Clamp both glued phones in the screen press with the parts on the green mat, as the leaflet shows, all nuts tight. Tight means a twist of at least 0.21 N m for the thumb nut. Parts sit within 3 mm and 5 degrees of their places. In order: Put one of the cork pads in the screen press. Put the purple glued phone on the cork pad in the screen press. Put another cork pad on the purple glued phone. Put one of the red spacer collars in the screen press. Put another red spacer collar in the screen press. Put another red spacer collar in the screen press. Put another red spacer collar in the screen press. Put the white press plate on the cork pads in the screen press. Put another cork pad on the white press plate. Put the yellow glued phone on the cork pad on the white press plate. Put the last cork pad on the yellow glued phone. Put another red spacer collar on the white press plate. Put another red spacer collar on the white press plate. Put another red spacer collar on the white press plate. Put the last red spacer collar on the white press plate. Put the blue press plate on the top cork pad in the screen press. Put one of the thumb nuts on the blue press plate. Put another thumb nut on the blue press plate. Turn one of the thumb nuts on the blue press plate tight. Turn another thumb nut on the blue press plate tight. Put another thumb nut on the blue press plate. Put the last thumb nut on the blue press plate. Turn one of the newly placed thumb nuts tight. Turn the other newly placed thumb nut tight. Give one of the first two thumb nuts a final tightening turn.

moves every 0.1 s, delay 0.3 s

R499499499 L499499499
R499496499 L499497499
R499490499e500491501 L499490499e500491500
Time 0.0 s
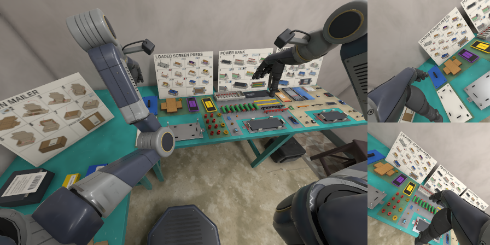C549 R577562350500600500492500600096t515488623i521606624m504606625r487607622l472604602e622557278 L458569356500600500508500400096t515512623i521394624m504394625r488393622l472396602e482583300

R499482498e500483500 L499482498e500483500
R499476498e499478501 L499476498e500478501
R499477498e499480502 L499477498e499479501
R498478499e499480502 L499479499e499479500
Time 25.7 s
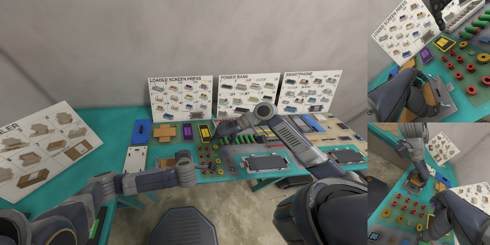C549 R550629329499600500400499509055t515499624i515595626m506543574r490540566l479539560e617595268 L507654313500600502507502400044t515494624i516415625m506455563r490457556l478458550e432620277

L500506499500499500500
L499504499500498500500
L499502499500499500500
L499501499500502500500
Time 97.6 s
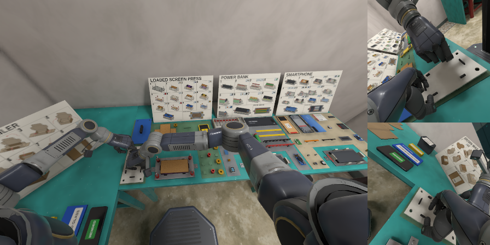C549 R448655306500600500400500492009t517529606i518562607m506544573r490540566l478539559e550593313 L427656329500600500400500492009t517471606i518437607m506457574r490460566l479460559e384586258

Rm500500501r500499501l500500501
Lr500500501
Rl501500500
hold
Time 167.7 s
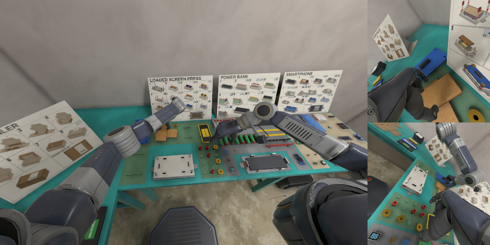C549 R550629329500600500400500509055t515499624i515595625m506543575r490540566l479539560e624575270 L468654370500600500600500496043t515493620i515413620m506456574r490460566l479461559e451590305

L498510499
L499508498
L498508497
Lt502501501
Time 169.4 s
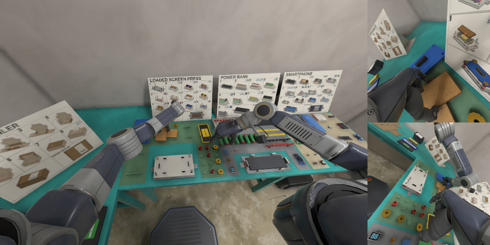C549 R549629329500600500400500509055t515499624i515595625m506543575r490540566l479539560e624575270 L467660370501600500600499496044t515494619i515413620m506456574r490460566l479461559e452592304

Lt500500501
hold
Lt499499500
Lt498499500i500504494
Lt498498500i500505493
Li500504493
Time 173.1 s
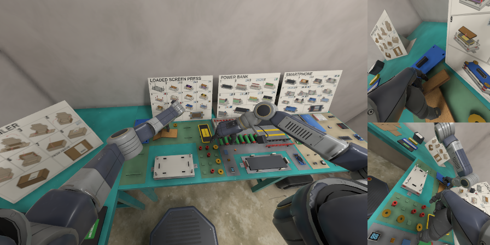C549 R550629329500600500400500509055t515499624i515595625m506543575r490540566l479539560e624575270 L466660370500600500600500497052t517499624i516407625m506456574r490460566l479461559e453592304

L498486498
L499491499i500497499
L499495499i500498500
hold
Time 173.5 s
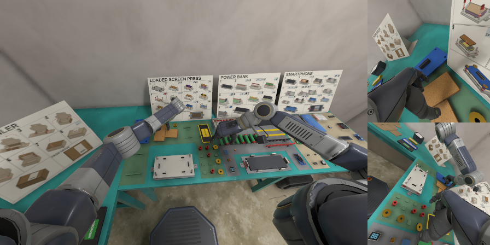C549 R549628329500600500400500509055t515499624i515595625m506543575r490540566l479539560e624574270 L466654370500600500600500497050t516499624i515411626m506456574r490460566l479461559e450591305

hold
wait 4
L500503498
L501506498
hold
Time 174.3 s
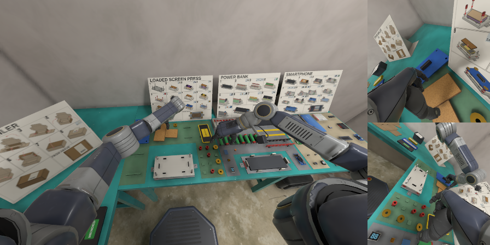C549 R550629329500600500400500509055t515499624i515595625m506543575r490540566l479539560e624574270 L466652370500600500600500497051t515498624i515408625m506456574r490460566l479461559e450590305

L499500499
hold
hold
Lt500496497i500505495
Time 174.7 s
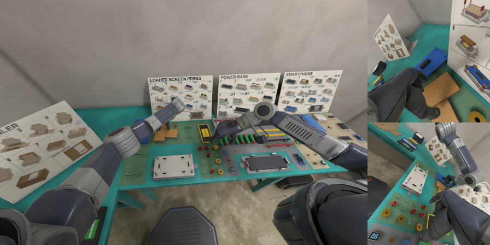C549 R550629329500600500400500509055t515499624i515595625m506543575r490540566l479539560e624574270 L467654370500600500600500497051t515498624i515408625m506456574r490460566l479461559e451591305

Lt500495495
Lt500495499i500502501
Lt500493500i500504503m500500498r500499499l500500499
Lt501500499i500501498m500500501r500500501l500500501
Lt500501498m500500501r500500501l500500501
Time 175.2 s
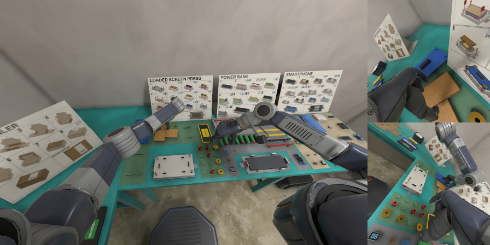C549 R550629329500600500400500509055t515499624i515595625m506543575r490540566l479539560e624575270 L467654370500600500600500497044t515494620i515413621m506456574r490460566l479461559e450591305

Lt498503498m500500501
Lt499501499
hold
L497503499500499500500t499500500
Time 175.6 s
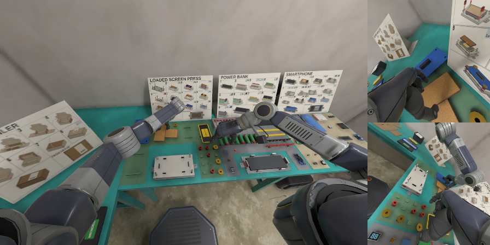C549 R550629329500600500400500509055t515499624i515595625m506543575r490540566l479539560e624575270 L467654370500600500600500497042t515492620i515414621m506457575r490460566l479461560e450591305

L493509498t501500500
L492513498t501500500
L494513498
L497511498
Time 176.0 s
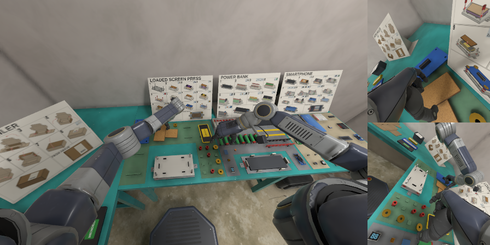C549 R550629329500600500400500509055t515499624i515595625m506543575r490540566l479539560e624575270 L466655370500600500600500497043t514493619i515413620m506456574r490460566l479461560e451591305

L498508499
L499504499
hold
hold
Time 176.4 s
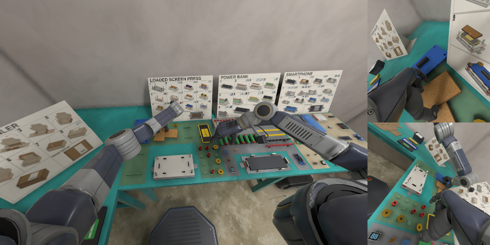C549 R550629329500600500400500509055t515499624i515595625m506543575r490540566l479539560e624575270 L464660370500600500600500497043t515493619i515413620m506456574r490460566l479461560e451593304

L498503498
hold
hold
Lt500501501
hold
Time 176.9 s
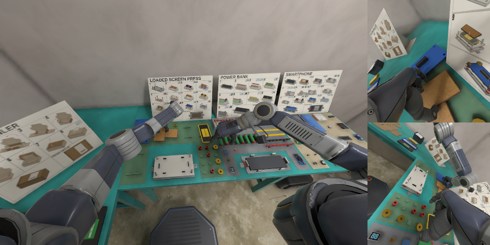C549 R549629329500600500400500509055t515499624i515595625m506543575r490540566l479539560e624575270 L464661370500600500600500497043t515493619i515413620m506456574r490460566l479461560e451593304

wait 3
L499502498
hold
hold
Lt501500500
hold
hold
Li500505493
L498503498
Li500504493
Lt500498499i500500501
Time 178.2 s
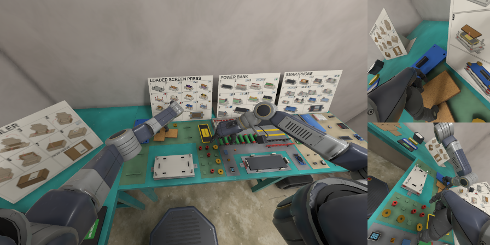C549 R549629329500600500400500509055t515499624i515595625m506543575r490540566l479539560e624575270 L464660370500600500600500497043t515493619i515414620m506456574r490460566l479461560e451593304

Lt500492498i500503501m500500498r500500499l500500498
Lt501489498i501506500m500500497r500500497l500500497
Li501507498m500500497
Lt501495499i501502499m500500497r500500497l501500497
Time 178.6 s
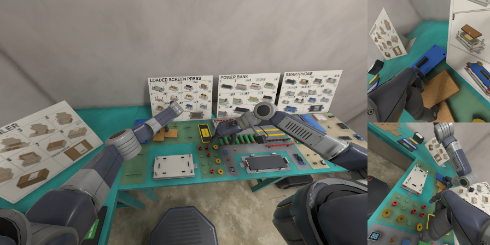C549 R549629329500600500400500509055t515499624i515595625m506543575r490540566l479539560e624575270 L464661370501600500600499497041t515494619i515418614m506456574r490460566l479461560e451593304

Lt500498499i500500499m500500497r500500497
Lt500498498i500500499m500500497r500500497l500500498
Lt500496499i500502499m500500497r500500497l500500498
Lt500496498i500503498m500500497r500499498l500499498
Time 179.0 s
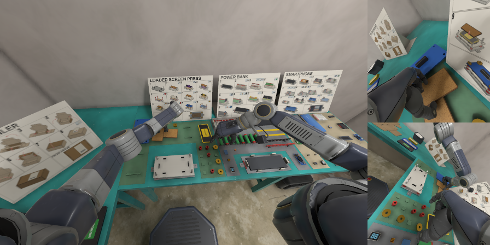C549 R549629329500600500400500509055t515499624i515595625m506543575r490540566l479539560e624575270 L464661370500600500600500497031t515486617i516424613m506456570r490460563l479461556e451593304

Lt500496498i500503498m500500497r500499498l500499498
L499500499t500497498i500503498m500500497r499499498l500499498
L499501499t501497498i501503497m500499498r499499498l500499498
L500501498t501505496i500493499m500500506r500501505l500501504
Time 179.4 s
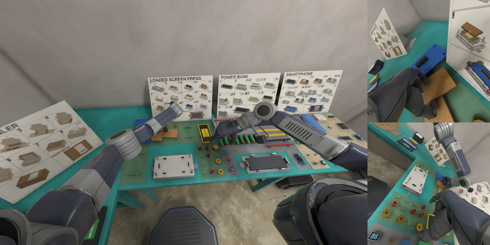C549 R550629329500600500400500509055t515499624i515595625m506543575r490540566l479539560e624574270 L464661370500600500600500498026t515482615i516426611m506456567r491460559l479460554e452593303

Li499492500r500501506
Lt500506497m500500506
L499500499t500502498m500500505r500500502l500500502
L499502499r500500502l500500502
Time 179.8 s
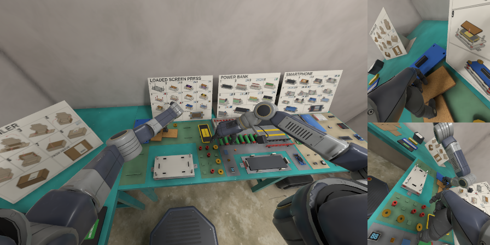C549 R550629329500600500400500509055t515499624i515595625m506543575r490540566l479539560e624574270 L464662369500600500600500497026t516482611i516425609m506456568r490460561l478460554e452593303

L499502499r500500502
hold
Ll501500501
hold
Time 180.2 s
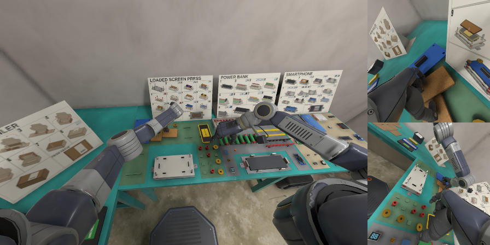C549 R550629329500600500400500509055t515499624i515595625m506543575r490540566l479539560e624574270 L464663370500600500600500497032t516485609i516420609m506456574r490460565l478461558e452594303

hold
Lt499506509i500491513
Lt499513516i500485518
Lt497512515i501490515
Lt501508509i502503506
Lt501510502i500504500
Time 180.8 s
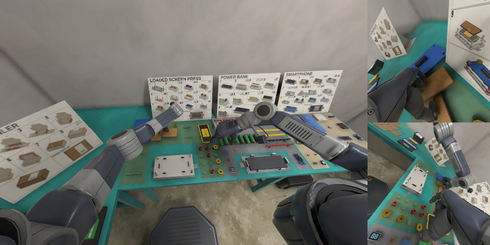C549 R549629329500600500400500509055t515499624i515595625m506543575r490540566l479539560e624575270 L464662370499600500600501498037t515487613i515413618m506456574r490460566l479461559e452594304

Lt503510500
Lt502512499i499498498
Lt504514499
Lt504516499
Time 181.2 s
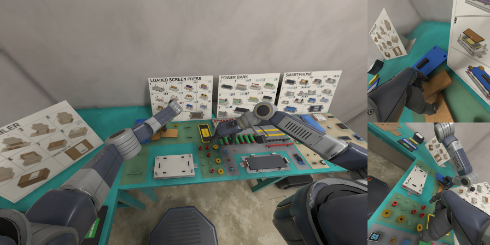C549 R550629330500600500400500509055t515499624i515595625m506543575r490540566l479539560e624575271 L464660372501600501600499498038t514487624i516411627m506456574r490460566l479461559e451593305

Lt503517499
Lt503517500
Lt504517500
Lt504516500
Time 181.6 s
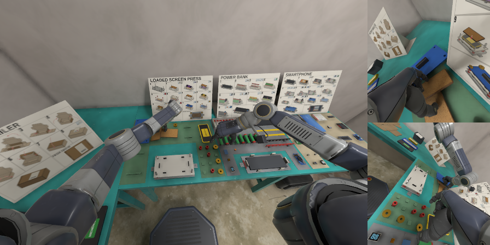C549 R550629330500600500400500509055t515499624i515595625m506543575r490540566l479539560e624575271 L464660371501600501600499498041t515488623i515408626m506456574r490460566l479461559e451593305

Lt504517499
L501498499500500501500t503516499
L503495497t502516499
L502491496500500503500t500503501
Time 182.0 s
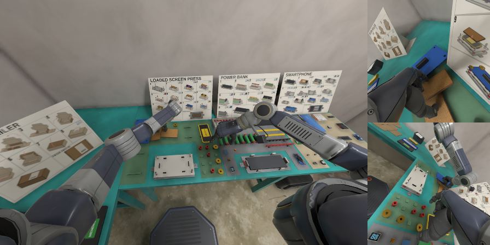C549 R550628330500600500400500509055t515499624i515595625m506543575r490540566l479539560e624575271 L463660371501600501600499498043t515490623i515408626m506456574r490460566l479461559e451593305

L501487495t499495502
L499486497t499493502
L498490498t498495501
L499495499
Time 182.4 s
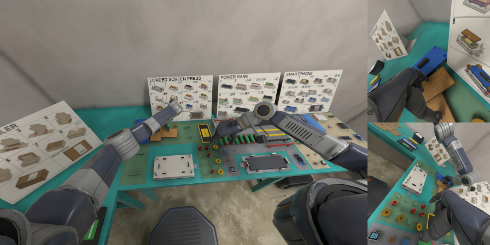C549 R550629329500600500400500509055t515499624i515595625m506543575r490540566l479539560e624574269 L464657369500600500600500497058t517505623i515408626m506456574r490460566l479461559e450593303

hold
hold
Lt500499500
hold
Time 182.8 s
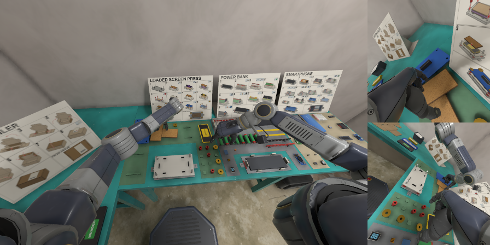C549 R550628329500600500400500509055t515499624i515595625m506543575r490540566l479539560e624574270 L464654370500600500600500497052t515499624i515408626m506456574r490460566l479461559e448592304

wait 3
L499500499
hold
hold
L497491497500502500500
L496484495500504500500
L493486492500509500500
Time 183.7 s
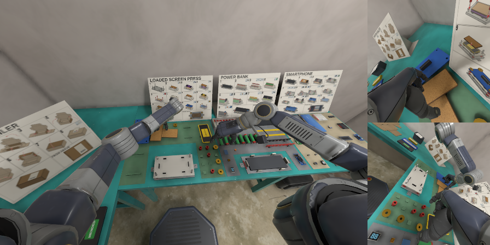C549 R550629329500600500400500509055t515499624i515595625m506543575r490540566l479539560e624574270 L464654370500600500600500497051t515498624i515408626m506456574r490460566l479461559e449592304

L489492488500514500500
L487494484500517500500
R498499499 L487494484500519500500e463507487
R491501501 L488494484500519499500
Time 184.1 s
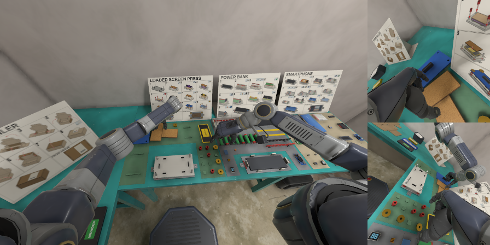C549 R549629329500600500400500509055t515499624i515595625m506543575r490540566l479539560e624574270 L463649368500600500599500490051t515498624i515408626m506456574r490460566l479461559e442593303

R482504504 L488494483500519499500
R469508508500499500500 L487493484500519500500
R457510511e482503536 L486494485500518500500
R451511513500499500500e476503541 L487495485499518500500
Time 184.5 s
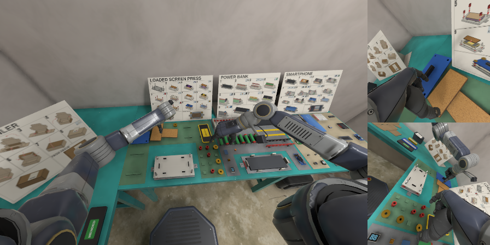C549 R548628329500600500400500509055t515499624i515595625m506543575r490540566l479539560e624575271 L458647362500600500593500463051t515498624i515408626m506456574r490460566l479461559e426597297

R449512513e472505540 L487494484500519500500
R449512513501499501500e468507538 L487493484500519500500
R449512513501499501500e465507536 L487493484500519500500
R449512513501499501500e461507534 L488493484500519500500
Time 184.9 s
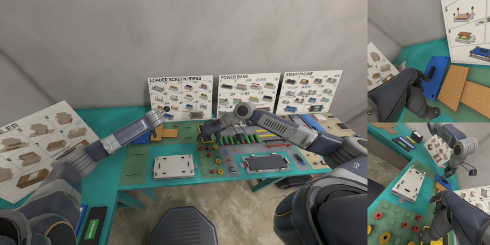C549 R531633334500600500400500508055t515499624i515595625m506543575r490540566l479539560e616577285 L452644355500600500578500438051t515498624i515408626m506456574r490460566l479461559e412599288

R449512513501499501500e458507531 L488493484500518500500
R449512514e456507527 L487493485500518500500e475491473
R449512514501499501500e453508524 L487494485500519500500e476490472
R449512514e451507520 L488494484500519500500e478490470
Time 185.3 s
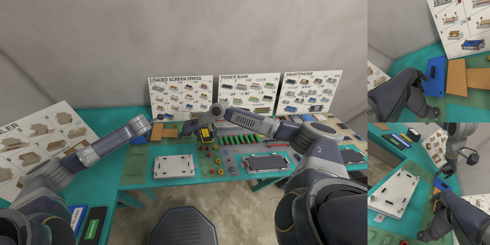C549 R509639341499600500400499506055t515499624i515595625m506543575r490540566l479539560e601579302 L447641348500600500557500418051t515498624i515408626m506456574r490460566l479461559e400598277

R450512513501499501500e449507516 L489493484500519499500e480489470
R452512513e448507512 L488493484500518499500e482487470
R455512512501499501500e449507507 L488493484500518500500
R467511509e460506503 L489493484500519500500
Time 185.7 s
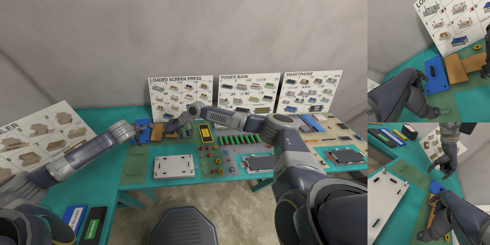C549 R486645347498600500400498505055t515499624i515595625m506543575r490540566l479539560e580582313 L441639341499600501531501405051t515498624i515408626m506456574r490460566l479461559e390593264

R480511506 L489493484500519500500
R492509503 L489493484500519500500
R499506501 L489493485500519500500
L489494485500519500500
